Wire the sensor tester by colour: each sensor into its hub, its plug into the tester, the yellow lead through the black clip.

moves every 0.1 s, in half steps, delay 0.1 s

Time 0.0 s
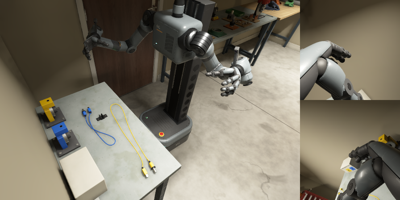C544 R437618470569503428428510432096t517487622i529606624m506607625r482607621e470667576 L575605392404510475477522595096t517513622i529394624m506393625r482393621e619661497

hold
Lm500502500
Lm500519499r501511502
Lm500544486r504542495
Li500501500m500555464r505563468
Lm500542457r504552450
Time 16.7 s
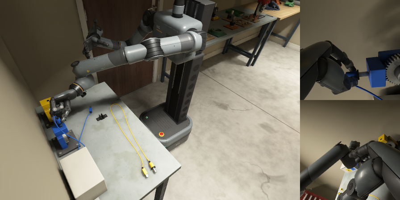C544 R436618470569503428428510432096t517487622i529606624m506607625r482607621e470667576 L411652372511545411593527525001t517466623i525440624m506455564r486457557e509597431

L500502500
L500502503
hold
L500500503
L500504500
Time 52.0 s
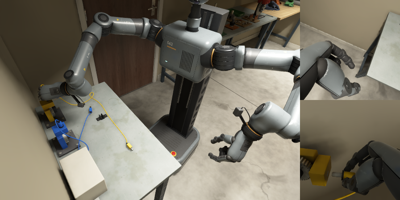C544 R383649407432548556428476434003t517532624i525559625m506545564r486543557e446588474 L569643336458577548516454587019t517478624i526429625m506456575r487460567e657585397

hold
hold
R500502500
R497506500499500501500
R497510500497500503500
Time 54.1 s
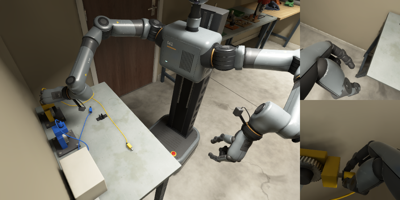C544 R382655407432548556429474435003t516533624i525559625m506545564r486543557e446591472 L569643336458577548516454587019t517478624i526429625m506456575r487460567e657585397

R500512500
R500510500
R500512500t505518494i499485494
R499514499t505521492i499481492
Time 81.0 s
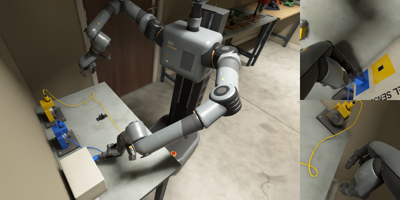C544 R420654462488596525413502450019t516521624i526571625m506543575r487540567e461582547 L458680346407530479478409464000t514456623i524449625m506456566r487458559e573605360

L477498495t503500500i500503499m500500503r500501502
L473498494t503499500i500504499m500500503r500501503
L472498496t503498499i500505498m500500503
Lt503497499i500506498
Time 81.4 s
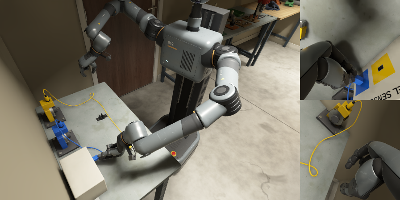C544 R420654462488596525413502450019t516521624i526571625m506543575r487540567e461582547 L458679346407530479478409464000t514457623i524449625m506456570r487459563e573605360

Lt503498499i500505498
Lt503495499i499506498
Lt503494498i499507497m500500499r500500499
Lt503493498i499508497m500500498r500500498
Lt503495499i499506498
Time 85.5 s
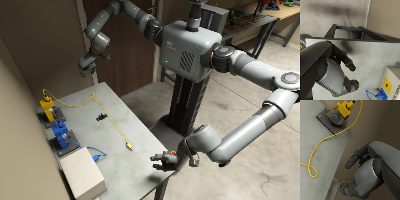C544 R419655462489596525413503450019t516521624i526571625m506543575r487540567e461582548 L517658330407533515469406511010t517472623i525436625m506456575r487460567e627591365

L589466471479528497500
L589466471480528498500
L589468474481530497500
L588468472481528497500
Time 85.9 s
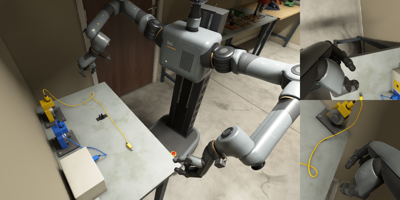C544 R419655462489596525413503450019t516521624i526571625m506543575r487540567e461582548 L537651323412538529471410531010t517472623i525436625m506456575r487460567e638588373

L581470474481526497500
L563476479486522498500
L543484485490514499500
L521492492494508500500
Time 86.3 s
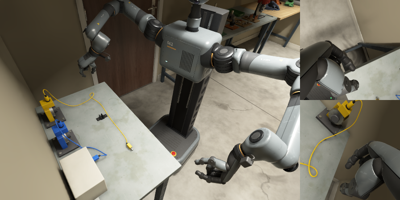C544 R419654462488596525413503450019t516521624i526571625m506543575r487540567e461582547 L553645318419544538476415547010t517472623i525436625m506456575r487460567e644585379

L508496497
hold
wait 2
R500500497
R500502489499500501500
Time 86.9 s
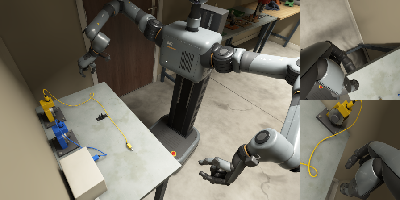C544 R419655462488596525413503450019t516521624i526571625m506543575r487540567e461582548 L555644318420544540478416549010t517472623i525436625m506456575r487460567e644585380

R498504476499498501500
R497506462497496503500
R500510443494496503500
R507514425492496503500
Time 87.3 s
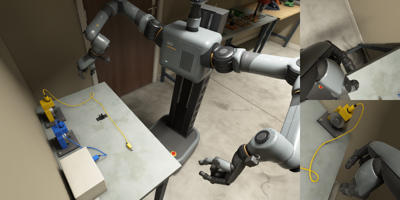C544 R419655457487596524414501449019t516521624i526571625m506543575r487540567e458582544 L555644318420544540478416549010t517472623i525436625m506456575r487460567e644585380

R513520409489494500500e455512431
R525528396484494499500e454522425
R542538386480494495500e455536418
R556540377477494490500e460546414
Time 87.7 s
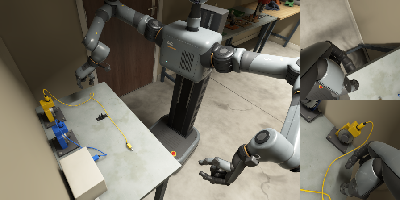C544 R421660438486598515416496446019t516521624i526571625m506543575r487540567e448584529 L555644318419544539478416549010t517472623i525436625m506456575r487460567e644584380

R573546374475494485500e465560411 L500500500
R588548372472496480500e473570408
R600546377469500474500e482580416
R607540386469502469500e493582425
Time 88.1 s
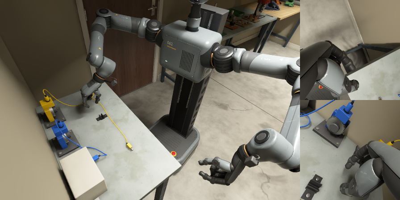C544 R437669410496600498417496444019t516521624i526571625m506543575r487540567e441596510 L555644318420544539477416549010t517472623i525436625m506456575r487460567e644585379

R609534396470506467500e503588432 Le500502500
R607528408473508464500e510590442
R599518419476510464500e518582448
R585516437480510468500e521574459
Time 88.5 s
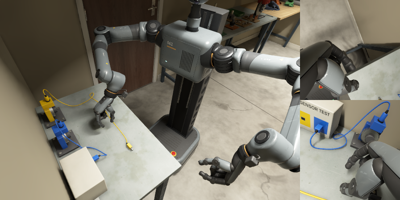C544 R460676387520595477415505447019t516521624i526571625m506543575r487540567e441614494 L555644318419544539478416549010t517472623i525436625m506456575r487460567e644584380

R571508449482510472500e523562466
R555506461485510475500e520550478
R540504471491508481500e516538485
R525502485495506487500e511524491
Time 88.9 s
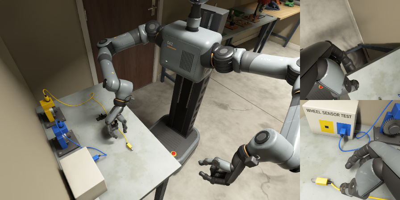C544 R476678374537585463414517453019t516521624i526571625m506543575r487540567e445628487 L555644318420544540478416549010t517472623i525436625m506456575r487460567e644585379

R511500494
R503498500499500499500
hold
R499500501
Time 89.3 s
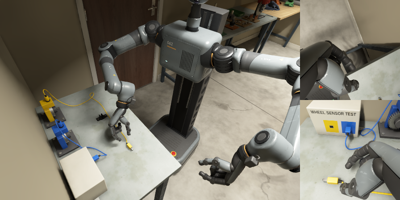C544 R480678372541582460413521454019t516521624i526571625m506543575r487540567e446631485 L555644318420544540478416549010t517472623i525436625m506456575r487460567e644585379

Rt500502500i500499500
R505504494t501506499i500495499
R511506488499502501500t500501500i500499500
R520512481499506501500t501505499i500495499
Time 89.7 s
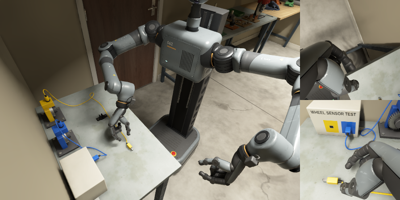C544 R480679372541582460414521454017t517523624i526570625m506543575r487540567e447631485 L554644318420544540478416549010t517472623i525436625m506456575r487460567e644585379

R529520475500508500500t500499500i500501500
R529528475500506500500
R519532482500504500500i500502501
R508528491500504500500
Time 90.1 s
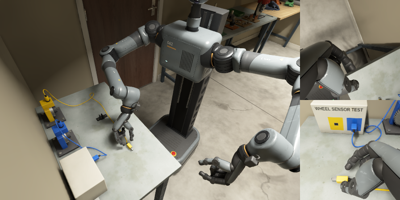C544 R485683367539582458412521458014t517525623i525568624m506543575r487540567e450634479 L555644318420544540478416549010t517472623i525436625m506456575r487460567e644584379

R501520499
R499512501
hold
hold
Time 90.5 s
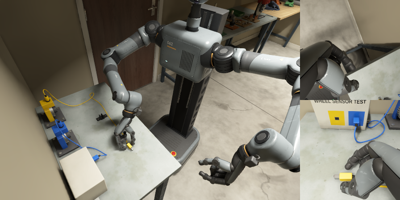C544 R486687365538582457411521460016t517524623i525569625m506543575r487540567e452636477 L555644318420544540478416549010t517472623i525436625m506456575r487460567e644584379

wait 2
R501500501
R501504501
R500508500
R500512500
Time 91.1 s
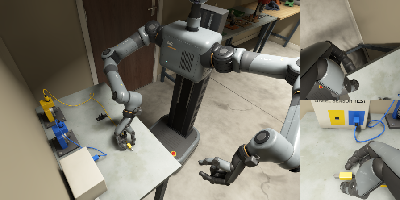C544 R486688365538582457411520459016t517524623i525569625m506543575r487540567e452636477 L555644318420544540478416549010t517472623i525436625m506456575r487460567e644584379

R501500501
hold
Ri500501500
hold
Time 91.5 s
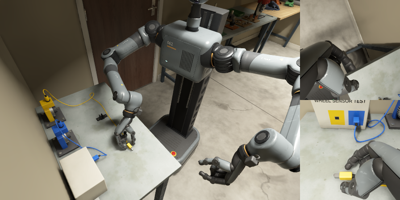C544 R486688366538582457411520459015t517524623i525568625m506543575r487540567e452636477 L555644318420544540478416549010t517472623i525436625m506456575r487460567e644585379

R500500500
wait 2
R500498500
Rt500504500i500495500
hold
Ri500495500
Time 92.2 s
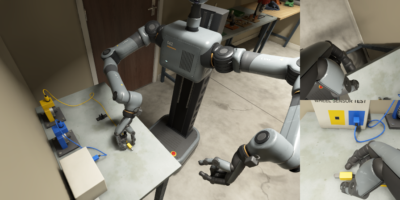C544 R486687366538582457411521459015t517524623i525568625m506543575r487540567e451636477 L555644318420544540478416549010t517472623i525436625m506456575r487460567e644585379

Rt500503500i500495500
Rt500503500i500495500
Ri500494500
Rt500503501i500494500
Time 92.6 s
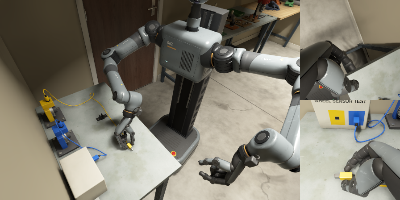C544 R486687366538582457411521459007t517529623i525561625m506543575r487540567e451636477 L555644318420544540478416549010t517472623i525436625m506456575r487460567e644585379

Rt500503501i500494500
Rt500499500i500498499
Rt501507498i500492497m500500499r500500499
Rt501514495i499487494m500500497r500500497
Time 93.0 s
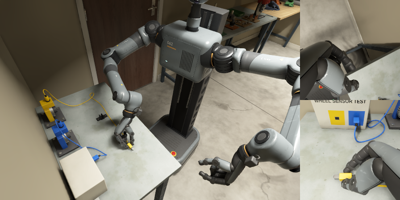C544 R486687366538582457411521459004t517530624i524557626m506543575r487540567e451636477 L555644318420544540478416549010t517472623i525436625m506456575r487460567e644584379

Rt502519493i499483492
Rm500500497r500500497
Rt504518494i499483492m500500497r500500497
Rm500500497r500500497
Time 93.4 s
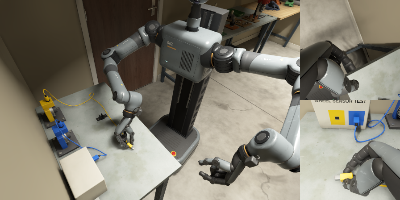C544 R486687366538582457411521459001t515532623i524555624m506544572r487540564e451636477 L555644318420544540478416549010t517472623i525436625m506456575r487460567e644585379

Rt505517495m500500497r500500497
hold
Rm500500497r500501497
hold
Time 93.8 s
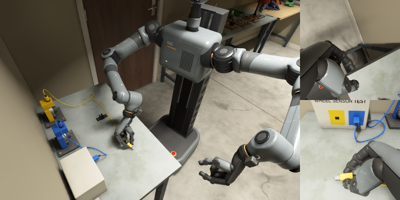C544 R486687366538582457411521459001t515532623i524555624m506544568r487540560e451636477 L555644318420544540478416549010t517472623i525436625m506456575r487460567e644585379

R500494500
R500486500m500501498r500501498
R500472500
R500460500
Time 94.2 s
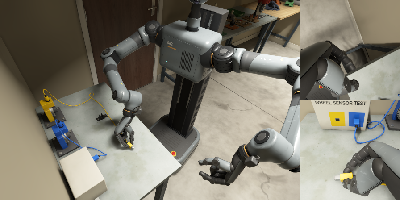C544 R486685365538582457411521459001t515532623i524555624m506544565r487542557e451636477 L555644318420544540478416549010t517472623i525436625m506456575r487460567e644585379

R497456497501504496500
R497460494504512490500
R494470492508518486500
R494480489509522481500t506518495m500500499r500501500
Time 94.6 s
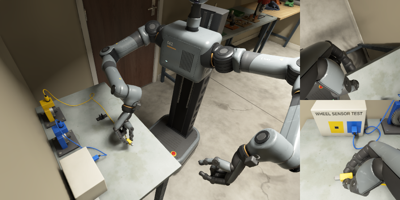C544 R486677365540581457410526465001t515532623i524555624m506545564r487542556e450633476 L555644318420544540478416549010t517472623i525436625m506456575r487460567e644585379

R492486488510526480500
R492490488512528478500
R492490488510526477500
R494490489510526477500
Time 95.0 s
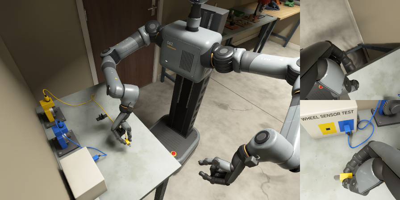C544 R484674362544578455411542485001t516532623i524555624m506545563r486543556e452632471 L555644318420544540478416549010t517472623i525436625m506456575r487460567e644584379

R494488489510528477500
R492488488510528480500
R494490486509526478500
R492492488508526477500
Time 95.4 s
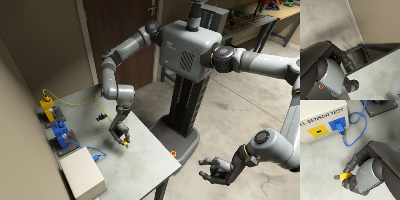C544 R483671359547574452418557506001t516532623i524555624m506545563r486543556e455632466 L555644318420544540478416549010t517472623i525436625m506456575r487460567e644584379

R492496488506526476500
R494498489503526476500e513516495
R493502490500526476500
R493504490498528476500
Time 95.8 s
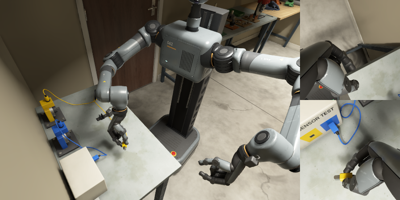C544 R482670356550566445433570523001t516532623i524555624m506545563r486543556e458634463 L555644318420544540478416549010t517472623i525436625m506456575r487460567e644585379

R494502489495528476500
R494504489496528475500
R494502489496526475500
R495504490496526475500
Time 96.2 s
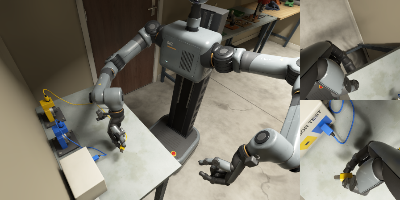C544 R480671354549556433453582533001t516532623i524555624m506545563r486543556e459637464 L555644318420544540478416549010t517472623i525436625m506456575r487460567e644585379

R495504490496526475500
R495504490498528476500t506518494
R494506489495528476500
R495506490491526478500
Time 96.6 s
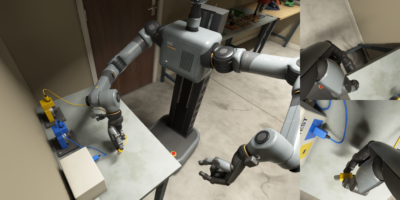C544 R479671351544545422476589538001t516532623i524556624m506545563r486543556e461641465 L555644318420544540478416549010t517472623i525436625m506456575r487460567e644585379

R495510490489526479500
R495512487486526479500
R495514487485526481500e519536518
R495516490485528481500
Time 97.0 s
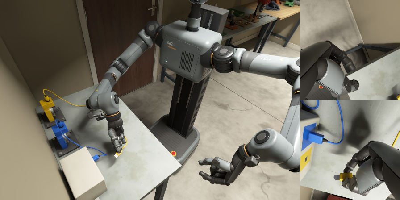C544 R477673348533531411498594533001t516532623i524556624m506545563r486543556e463647468 L555644318420544540478416549010t517472623i525436625m506456575r487460567e644585379

R497514489484528479500
R495516487484526479500
R497514489485526481500
R497514489487524482500t502517494i498482492
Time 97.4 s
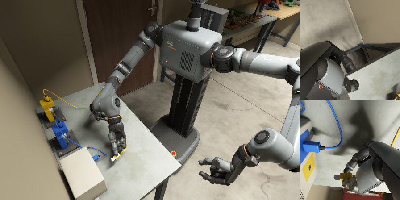C544 R475676345518517403518596520001t516532623i524556624m506545563r486543556e468654472 L555644318420544540478416549010t517472623i525436625m506456575r487460567e644584379

R498510490487520485500
R498508493491516489500
R500504497495510493500
R499502499
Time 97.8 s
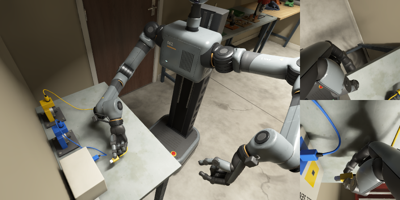C544 R474677343506508400530595509001t514533623i524555624m506545563r486543556e472659474 L555644318420544540478416549010t517472623i525436625m506456575r487460567e644584379

hold
hold
hold
R499500499500502497500
R497502494500504494500
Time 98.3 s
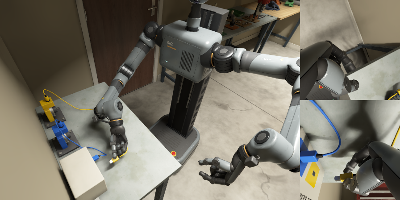C544 R474678343505508400531595509001t514533623i524555624m506545563r486543556e472659474 L555644318420544540478416549010t517472623i525436625m506456575r487460567e644584379

R494504489500506489500
R489506485499508483500
R488508484499510480500
R488506486499510480500
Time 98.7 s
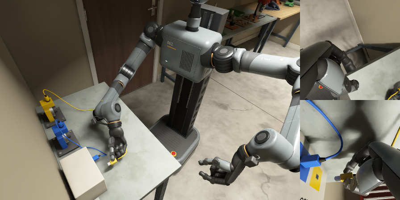C544 R472679340501507400540591507001t514533623i524555624m506545563r486543556e474659472 L555644318420544540478416549010t517472623i525436625m506456575r487460567e644584379

R491504489501506484500
R493504493501504490500
hold
hold
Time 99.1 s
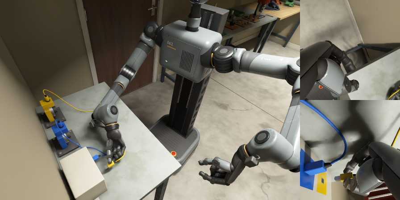C544 R470680338497507400550587505001t514533623i524555624m506545563r486543556e475659469 L555644318420544540478416549010t517472623i525436625m506456575r487460567e644584379

hold
R499500499t505518494i499481491
R493500496501496496500
R490500496500494494500
R488500495e490488493
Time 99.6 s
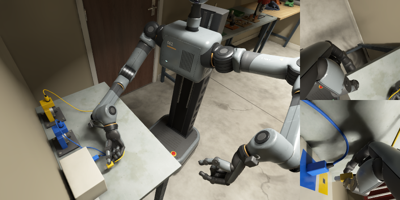C544 R469680338499508400551586506001t514533623i524555624m506545563r486543556e475658469 L555644318420544540478416549010t517472623i525436625m506456575r487460567e644584379

R490500493e487486493
R490500493
R491502495
R491498492
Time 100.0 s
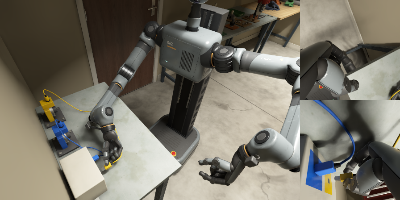C544 R467680336500507400551586506001t514533623i524555624m506545563r486543556e474656467 L555644318420544540478416549010t517472623i525436625m506456575r487460567e644584379

R491500492
R491500495
R491500495
R490498493
